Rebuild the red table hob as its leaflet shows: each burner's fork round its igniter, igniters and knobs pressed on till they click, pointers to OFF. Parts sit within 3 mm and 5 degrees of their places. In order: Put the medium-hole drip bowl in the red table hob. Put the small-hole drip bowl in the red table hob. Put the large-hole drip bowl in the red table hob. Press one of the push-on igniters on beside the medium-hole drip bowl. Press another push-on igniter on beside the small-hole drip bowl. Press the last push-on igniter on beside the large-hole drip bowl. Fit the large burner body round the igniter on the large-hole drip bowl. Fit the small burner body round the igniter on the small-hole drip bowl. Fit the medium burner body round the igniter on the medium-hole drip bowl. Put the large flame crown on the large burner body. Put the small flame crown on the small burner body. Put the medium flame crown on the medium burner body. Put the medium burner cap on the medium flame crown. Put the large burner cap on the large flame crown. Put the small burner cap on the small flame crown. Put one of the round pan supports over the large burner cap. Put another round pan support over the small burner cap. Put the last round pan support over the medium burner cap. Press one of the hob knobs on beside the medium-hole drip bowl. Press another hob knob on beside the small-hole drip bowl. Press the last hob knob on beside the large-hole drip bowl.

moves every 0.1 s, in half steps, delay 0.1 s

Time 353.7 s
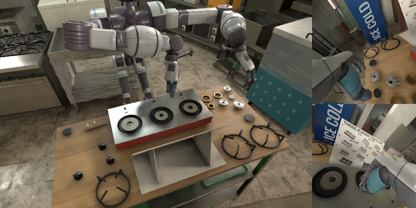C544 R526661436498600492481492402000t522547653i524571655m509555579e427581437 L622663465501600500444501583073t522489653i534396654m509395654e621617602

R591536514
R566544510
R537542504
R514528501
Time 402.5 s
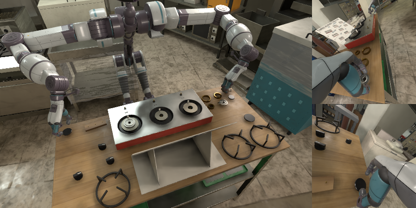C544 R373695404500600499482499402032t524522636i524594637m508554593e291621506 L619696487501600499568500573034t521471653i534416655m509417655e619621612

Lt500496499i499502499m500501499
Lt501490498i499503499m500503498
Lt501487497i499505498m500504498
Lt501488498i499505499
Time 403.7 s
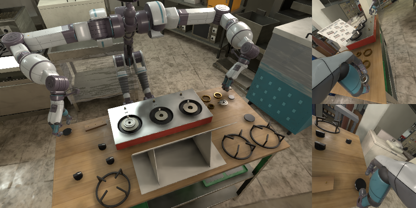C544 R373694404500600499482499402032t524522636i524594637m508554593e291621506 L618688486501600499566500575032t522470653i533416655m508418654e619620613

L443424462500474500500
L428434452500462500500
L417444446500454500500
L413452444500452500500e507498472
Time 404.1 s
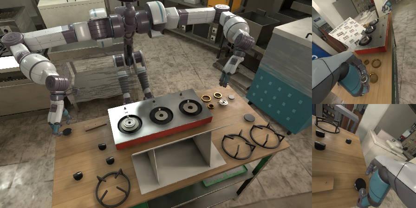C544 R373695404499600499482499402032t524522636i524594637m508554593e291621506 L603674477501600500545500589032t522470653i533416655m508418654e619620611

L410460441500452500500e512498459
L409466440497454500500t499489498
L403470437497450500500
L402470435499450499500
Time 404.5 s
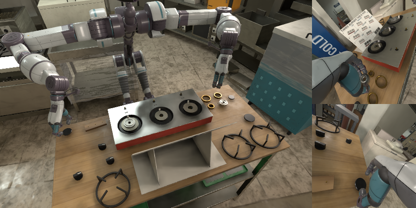C544 R373694404499600499482499402032t524522636i524594637m508554593e291621506 L585666464500600500512500599032t521470653i533417655m508418654e621620599

L406480437499452499500
L406482437499452499500
L406486437499452499500e492510358
L406488437499450499500e483506349
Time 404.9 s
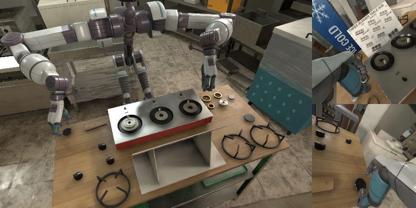C544 R373694404499600499482499402032t524522636i524594637m508554593e291621506 L565662451500600499477500597032t520470653i533417655m508418654e622624574

L405490435499450499500e471506339
L403496437501450499500e455508327
L403498437501450499500e440506326
L402500435500450497500e428504330
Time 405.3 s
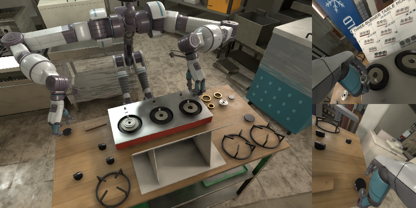C544 R373695404499600499482499402032t524522636i524594637m508554593e291621506 L545661438499600499444500583032t520470653i533417655m508418654e614625540

L402504435502450496500e413486335
L402510438503450497500e404454346
L403512437500448497500e398426360
L405520438500446497500e390420372
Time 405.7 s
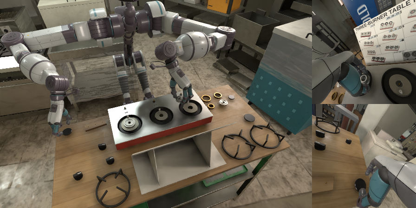C544 R373695404499600499482499402032t524522636i524594637m508554593e291621506 L525662424500600499417500556032t520470653i533417655m508417654e595617508

L410526441500444497500e383428385
L419536447501448499500t502489498e382440402
L442544461501462499500e407456431
L467540476499478499500e445470464
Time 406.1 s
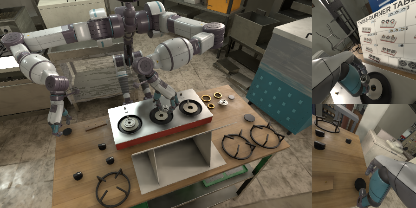C544 R373695404499600499482499402032t524522636i524594637m508554593e291621506 L508669413501600500403501524032t521470653i533417655m508418654e572604488

L488528492e475486485
L499506499499498501500
hold
hold
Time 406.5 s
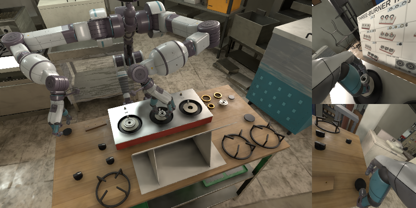C544 R373694404499600499482499402032t524522636i524594637m508554593e291621506 L507673412501600499402501519032t521470653i533417655m508418654e569602486

hold
hold
L497506506e496492498
L495510513e499486501
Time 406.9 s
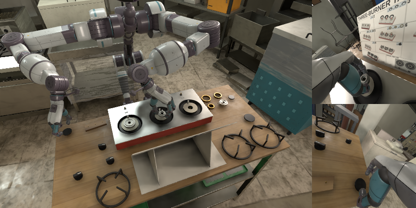C544 R373695404500600499482499402032t524522636i524594637m508554593e291621506 L506673412501600499402501520032t521470653i533417655m508418654e569602486

L494508514e494480500
L497502511e494480500
L497502508e497480500
L498502507e497478503
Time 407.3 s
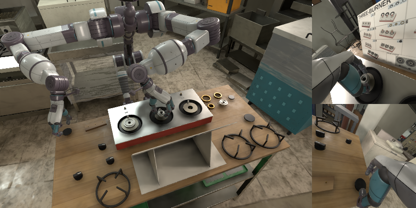C544 R373695404500600499482499402032t524522636i524594637m508554593e291621506 L505675415501600499402501520032t522470653i533417655m508418654e568598486

R500498500 L498504504e492476500
L500508503t499489497e490480498
L501510501e490482498
L500512500e494486500
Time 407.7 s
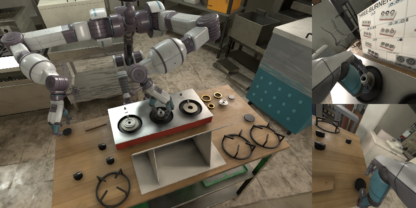C544 R373695404500600499482499402032t524522636i524594637m508554593e291621506 L505676415501600499402501520032t522469653i533416655m508418654e567593486

L500510500e492492497
hold
hold
hold
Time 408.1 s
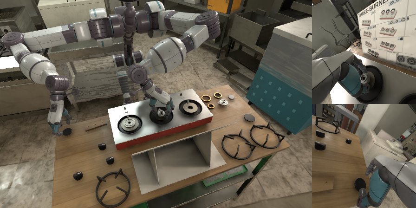C544 R373694404500600499482499402032t524522636i524594637m508554593e291621506 L505677415501600499402501519031t521469652i533416655m508418654e566592486

Lt499493499i500505499m501504499
Lt500498500i500502500m500501500
Lt501500500i500499500m500499500
Lt500501500
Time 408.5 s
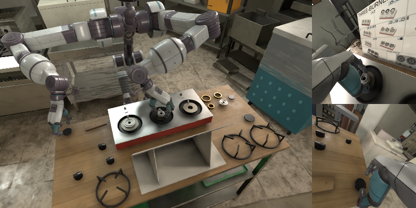C544 R373694404500600499482499402032t524522636i524594637m508554593e291621506 L505677415501600499402501519033t521470653i534415655m508417655e566592486

Li499499500m500499500
Lt500501500m500499500
Lt500504500i500497500m500497500
Lt500509500i500492499m500491499
Lt500510500i500491499
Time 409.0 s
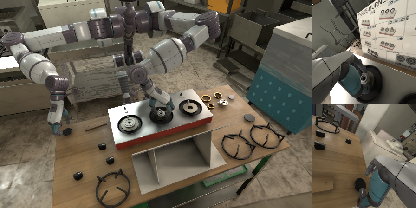C544 R373694404500600499482499402032t524522636i524594637m508554593e291621506 L505677415501600499402501520041t521474653i533412655m508412654e566592486

Lt500505500i500492499m500495500
Lt500500501i500496500m501499501
Lt500498501i500501501
L500500500500500500500m501499501
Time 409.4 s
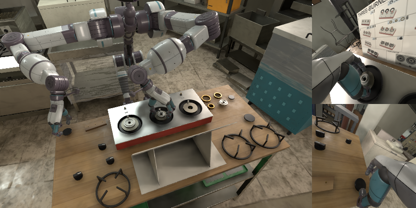C544 R373694404500600499482499402032t524522636i524594637m508554593e291621506 L505677415501600499402501520051t521478653i533404654m509408654e566592486

Li500503500
hold
L501498499t500501500i500499500m500497500
L501482499t500505500i500495500m500492500e497472506
L504460502t500507500i500493500m500492500e491444511
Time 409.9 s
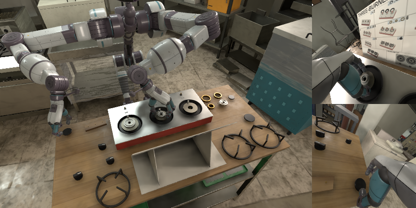C544 R373695404500600499482499402032t524522636i524594637m508554593e291621506 L505677415501600499402501520051t521478654i533406655m509406655e565590486

L519440509500504500500t500505500m500496500e512438527
L543434520500508500500e538450544
L572442528500512500500e567462564
L592460535501516501500e582474577
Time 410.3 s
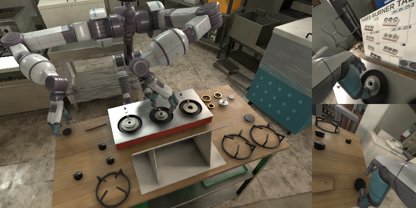C544 R373695404500600499482499402032t524522636i524594637m508554593e291621506 L511665418501600499403502524063t521483654i533400654m509400655e572579495

L602476539501520501500e591488587
L603486541500520500500e590496591
L603496541500520500500e585502595
L602500539501520501500e584522597
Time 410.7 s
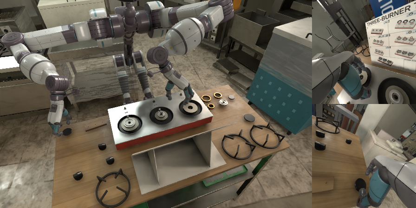C544 R373694404500600499482499402032t524522636i524594637m508554593e291621506 L532660426501600499407501537063t521483654i533400654m509400655e591577514

L603506541501518501500e582534601
L603512541500518500500e577538604
L603516541500520500500e565530606
L600520541500520500500e559532609
